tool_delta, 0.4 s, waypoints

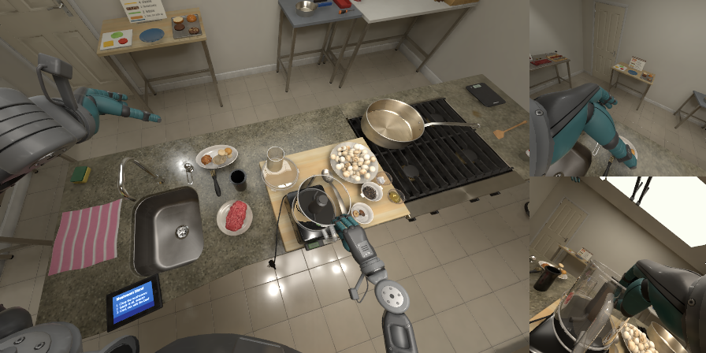R 246 630 101, -20 77 60, -26 -64 73, 1, tips 14 45 121, 20 62 124, 4 59 126, -12 68 122. L -287 298 306, 41 72 56, 84 -5 -54, 96, tips 15 12 123, 21 -106 124, 4 -106 125, -13 -107 122. Base. Camera 1851, 0 91 42, 100 0 0

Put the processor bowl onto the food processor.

R509495497499494508499t504518491i500484495m500491496r500495498 L498501500500500500500 B500500500
